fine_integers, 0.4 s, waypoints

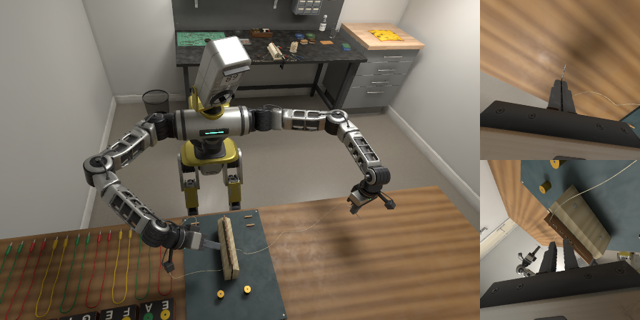R 530 -57 1000, 1 78 -62, -51 -53 -68, 14. L 459 502 961, 0 1 -100, 30 -95 -1, 1. Base. Camera 915 -106 1808, -67 19 -72, 20 98 7
53011,-5670,99958,-21783,6003,2729,1380,45928,50209,96121,-30973,-4813,-27,74,0,0,0

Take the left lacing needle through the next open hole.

53112,-5369,98719,-20188,10258,4919,1380,48141,38908,96150,-31207,3431,-69,0,-7,1,2
